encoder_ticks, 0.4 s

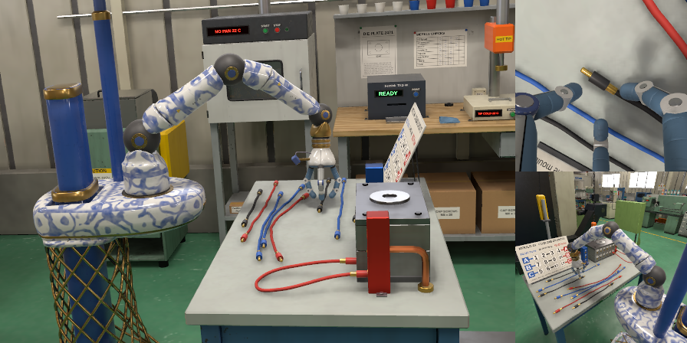R joints -3 50 12 78 -23 58 -59, 601 56 891, -3 -18 -98, 11 98 -18, 48, tips 0 -32 146, 28 16 146, -28 16 146. Torso joints 559. Base. Camera 513 -2007 1525, -5 97 -26, 100 4 -6
2015,2620,2188,2939,1786,2706,1377,48,0,-32,146,28,16,146,-28,16,146,559,0,0,2048

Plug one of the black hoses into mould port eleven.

2010,2638,2178,2962,1783,2669,1403,48,0,-33,147,28,16,146,-28,16,147,559,0,0,2048
